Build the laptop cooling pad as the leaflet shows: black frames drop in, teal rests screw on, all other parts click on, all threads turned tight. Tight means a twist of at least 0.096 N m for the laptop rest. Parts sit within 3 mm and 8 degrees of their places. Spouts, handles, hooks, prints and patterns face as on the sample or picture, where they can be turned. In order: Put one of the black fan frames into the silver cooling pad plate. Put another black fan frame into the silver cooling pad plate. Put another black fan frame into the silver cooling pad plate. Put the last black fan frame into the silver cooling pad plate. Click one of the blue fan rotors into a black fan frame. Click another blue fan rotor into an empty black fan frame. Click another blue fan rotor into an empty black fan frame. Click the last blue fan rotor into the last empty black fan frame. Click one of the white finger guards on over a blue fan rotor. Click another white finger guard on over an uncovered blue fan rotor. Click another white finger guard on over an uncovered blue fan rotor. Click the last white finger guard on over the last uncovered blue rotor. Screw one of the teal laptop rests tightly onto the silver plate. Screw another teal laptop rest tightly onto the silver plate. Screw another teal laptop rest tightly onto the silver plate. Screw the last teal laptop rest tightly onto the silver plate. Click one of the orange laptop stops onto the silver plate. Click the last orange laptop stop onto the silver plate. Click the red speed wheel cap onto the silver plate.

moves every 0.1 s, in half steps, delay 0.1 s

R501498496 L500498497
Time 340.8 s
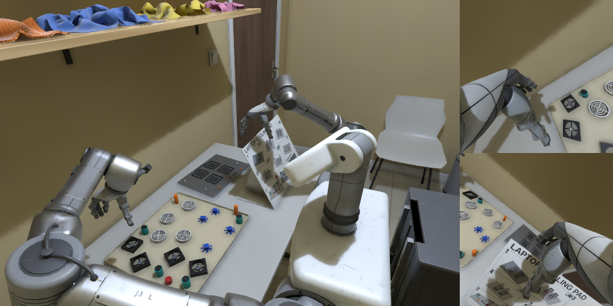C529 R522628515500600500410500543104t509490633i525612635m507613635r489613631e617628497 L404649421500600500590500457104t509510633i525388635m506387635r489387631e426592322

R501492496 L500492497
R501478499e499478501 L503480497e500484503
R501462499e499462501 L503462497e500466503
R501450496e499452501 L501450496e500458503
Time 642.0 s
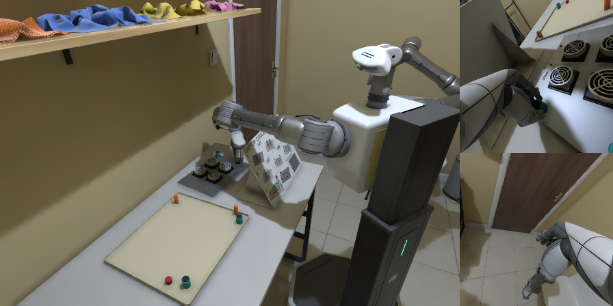C529 R697614623500600500455500589104t509490633i525612635m507613635r489613631e762615551 L502695579501600501475500597019t516468634i525432635m506433635r489455561e497610529

L500498496500606502500t500484495r500499499e518448516
L500498496500604502500t500484495
L500498496500602502500t500484495
L500498496500588500500t500484495
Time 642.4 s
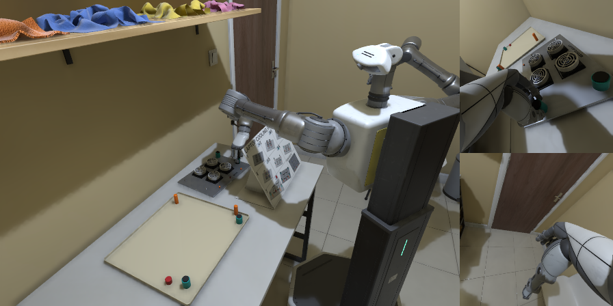C529 R697614623500600500455500589104t509490633i525612635m507613635r489613631e762614551 L503695579500600500551500586019t516468634i525432635m506433635r489454560e500599532

L500498496498568500500t500484495
L500498498500538500500t500484495
Lt500484495
Lt499484495
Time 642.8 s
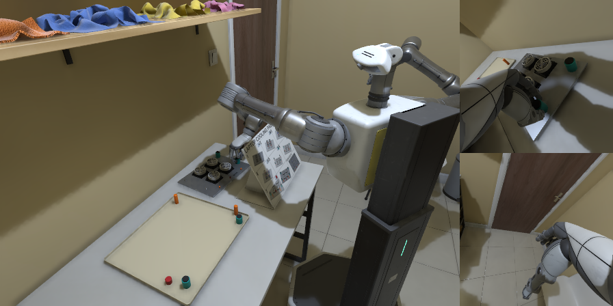C529 R697614623500600500455500589104t509490633i525612635m507613635r489613631e762614551 L503695579500600500586500550019t516467634i525432635m506432635r489454560e499592530

Lt499484495
Lt499488497i499507498m500505498
Lt500496499i500502499m500502499
Lt500501500i500499500m500499500
hold
L498498496500496500500t500501500i500499500m500499500
L498498496500470500500t500501500i500499500m500499500
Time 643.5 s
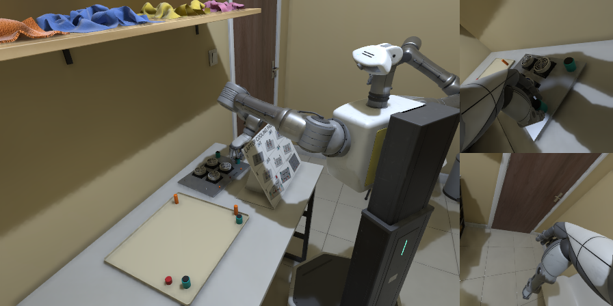C529 R697614623500600500455500589104t509490633i525612635m507613635r489613631e762614551 L503695579500600500586500550022t515469634i525430635m506431635r489454560e499592530

L500500498500438500500t500503500i500497500m500497500
L498500498500414500500t499504500i500495500m500495500r500501503
L498500498500402500500r500502506
L500500498500396500500t500502500r500502508
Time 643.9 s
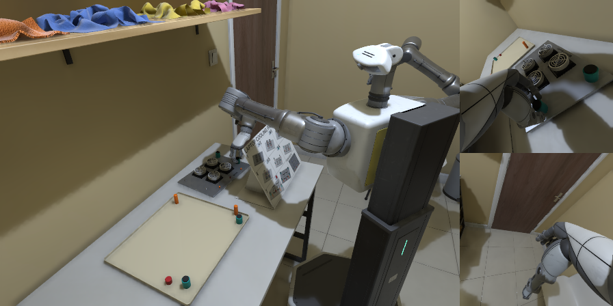C529 R697614623500600500455500589104t509490633i525612635m507613635r489613631e762614551 L503694579500600500551500586029t515473634i526427635m506427635r489454561e500598532

L500500496500394500500r500502507
L498500496500394500500r500501505
L498500496502396500500r500500503e478538478
L498500496502396500500m501499500r500500502
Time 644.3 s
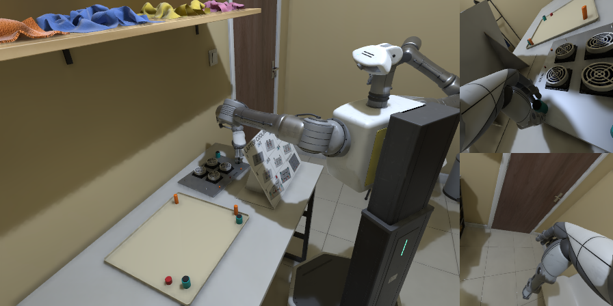C529 R697614623500600500455500589104t509490633i525612635m507613635r489613631e762614551 L503695579499600499473501596032t515474634i526425635m506426635r489457570e498609530

L498498496502394498500
L498498496502394498500
L498500496502394500500
L498500496502394500500
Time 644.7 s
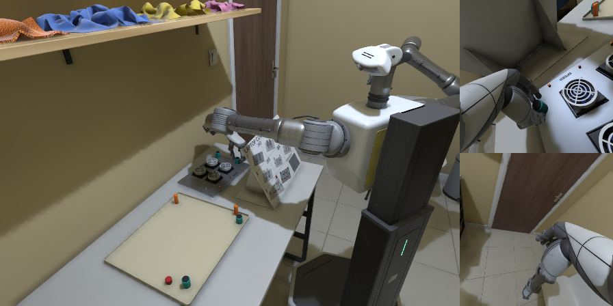C529 R697614623500600500455500589104t509490633i525612635m507613635r489613631e762615551 L503695579499600499412500548033t515474634i526425635m507425635r489457571e489614520

L500498496502396498500e450486408
L500498496504412498500
L500498496504432500500
L500498498502462500500
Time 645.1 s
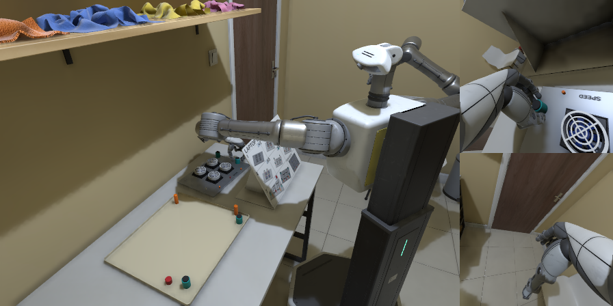C529 R697614623500600500455500589104t509490633i525612635m507613635r489613631e762614551 L502695579500600499402500479033t515474634i526425635m507425635r489457571e479611502

hold
hold
L500500496502500500500
hold
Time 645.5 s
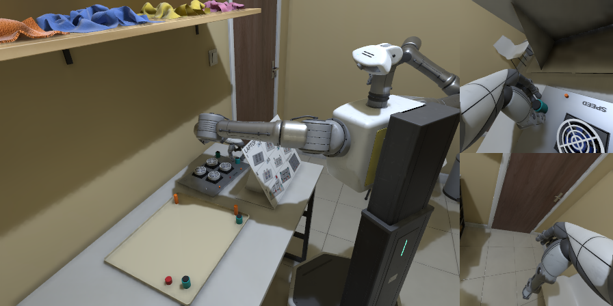C529 R697614623500600500455500589104t509490633i525612635m507613635r489613631e762614551 L502695579500600499405500469033t515474634i526425635m507425635r489457571e477610497

hold
Lt500498500i500502500m500501500
Lt501495500i500505500m500505500
L500498496i500505500
Lt501496500i500505500m500505500
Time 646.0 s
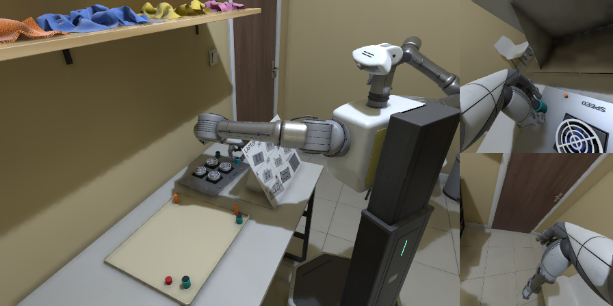C529 R697614623500600500455500589104t509490633i525612635m507613635r489613631e762614551 L502695579500600500405500468029t515472634i526427635m507426635r489457571e477610497

Lt501496500i500505500m500505500
Lm499500500
L500500498500508500500t500497499i500502499m499502499
L500500498500518500500t501490497i499504498m499505498r500499497
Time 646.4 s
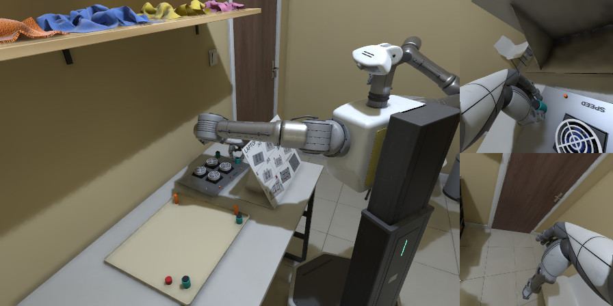C529 R697614623500600500455500589104t509490633i525612635m507613635r489613631e762614551 L502695579500600500405500468022t515469634i526432636m507430636r489457571e477610497

L500500498500540500500t501486496i499506498m500507497r500500497
L500498498500564500500t501489497i499504499m500505498r500500497
L502498500500584500500t500489497i499505499m500506498r500500497
L502498500500598500500t501487496i499506498m500507497r500500497
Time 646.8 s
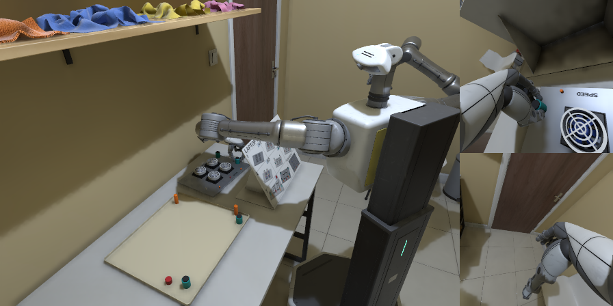C529 R697614623500600500455500589104t509490633i525612635m507613635r489613631e762614551 L502695579500600500400500498019t516467634i526433635m506431635r489456568e480612504

L502498498500604502500t501485496i499507498r500500497
L502498498498604502500t501484495m500508497r500500497
L502498498498604502500t501484495r500499497
L504498498500606502500t501484495m500507498r500499497
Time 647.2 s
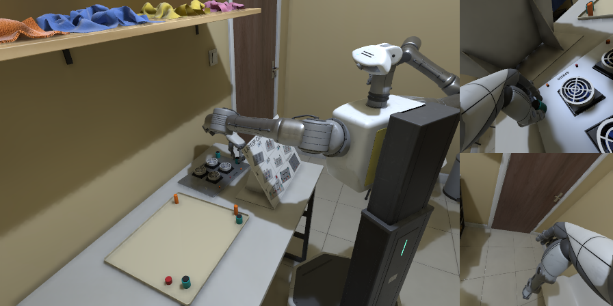C529 R697614623500600500455500589104t509490633i525612635m507613635r489613631e762614551 L502695579501600501426500567019t516468634i525433635m506432635r489456565e490614521

L504498496500606502500t501484495
L504498496498604502500t500484495r500499498e536460538
L504498496498604502500t500484495
L502498496498606502500t500484495r500499499
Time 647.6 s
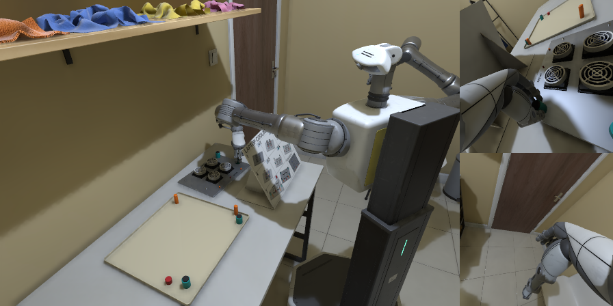C529 R697614623500600500455500589104t509490633i525612635m507613635r489613631e762614551 L502695579500600501495499600019t516468634i526434635m507432635r489455562e498607530

L502498494498606500500t500484495r500499499
L502498494500602500500t500483495
L502498494500586500500t500483495
L502498494500568500500t500483495
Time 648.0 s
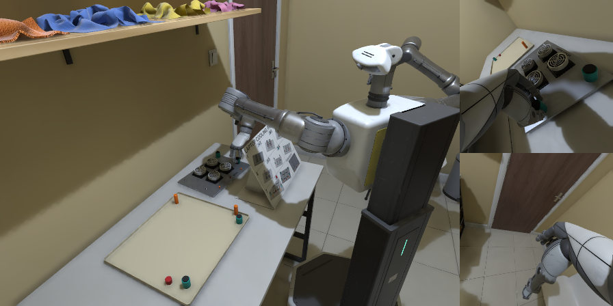C529 R697615623500600500455500589104t509490633i525612635m507613635r489613631e762614551 L502695580500600500567500575019t516468634i526434635m507432635r489454560e500597531

L502498494500538500500t500484495
L502498494500514500500t500484495
L500498494t500484495
Lt500484495
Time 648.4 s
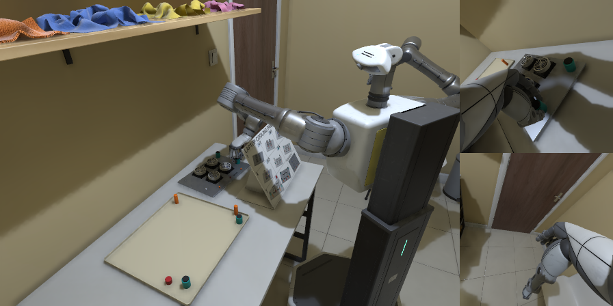C529 R697614623500600500455500589104t509490633i525612635m507613635r489613631e762614551 L502695580500600500587500550019t516468634i526433635m507432635r489454560e499592530

Lt500488497i499505499m500505498
L500498494500498500500t500496499i500502499m500502499
Lt500501500i500499500m500499500
hold
L500498494500496500500i500499500m500499500
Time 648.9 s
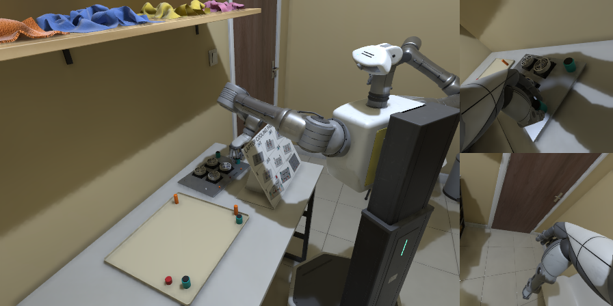C529 R697614623500600500455500589104t509490633i525612635m507613635r489613631e762614551 L502695579500600500587500550021t515469634i526433635m507431635r489454560e499592530

L500500494500470500500t500501500i500499500m500499500
L500500496500438500500t500502500i500497500m500497500
L498500498500414500500t499503500i500495500m500496500
L498500498502402500500t500503500i500496500
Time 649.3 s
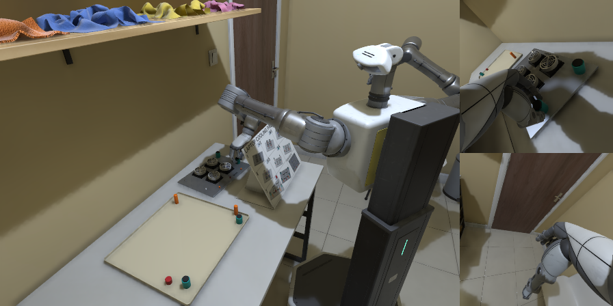C529 R697614623500600500455500589104t509490633i525612635m507613635r489613631e762614551 L503695579500600500572500569025t515471634i526431635m507429635r489454560e499596531

L500500498502396500500i500497500m500497500r500501504e500550504
L500498498500394500500t500501500r500501506
L500500496500394498500i500499500r500501507
L498502496502396498500r500501506
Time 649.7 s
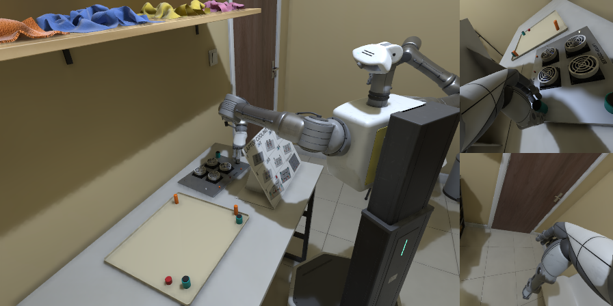C529 R697614623500600500455500589104t509490633i525612635m507613635r489613631e762614551 L503694579499600500503500600031t515474634i526426635m507425635r489455563e499606531

L496500496502396500500r500501505
L498498496502394500500r500501504
L498498496502394500500r500501502e450514438
L498498496502394498500
